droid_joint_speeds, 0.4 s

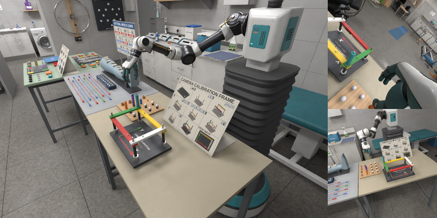R joints 42 36 71 43 -81 -23, 584 -476 1060, 1 0 -100, 97 22 0, 42, tips 15 18 124, 24 75 125, 6 75 125, -10 40 66, -21 39 59. Torso joints 449. Base. Camera 1019 501 1466, -48 -71 -52, -81 58 -4

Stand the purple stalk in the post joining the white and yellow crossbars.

[-0.28, 0.12, -0.12, -0.14, 0.48, 0.43, 0.57, 0.000, 0.000, 0.000, 0.000, 0.000, 0.000, 0.000, 0.000, 0.000, 0.000, 0.000, 0.000, 0.000, 0.000, 0.000, 0.000, 0.000, 0.000, 0.000]
